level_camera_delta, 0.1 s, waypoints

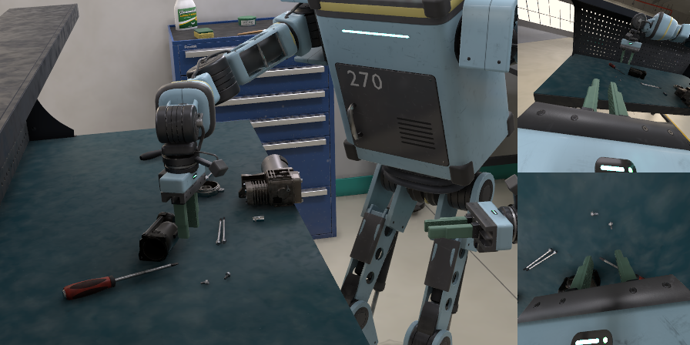R -167 587 1324, 1 100 1, -30 1 -96, 40. L 277 556 1192, -100 0 -4, -4 1 100, 18. Base. Camera 697, -2 34 94, 100 5 0

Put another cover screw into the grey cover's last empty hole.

R500500501500500500500 L500499501500500500500 B508510516
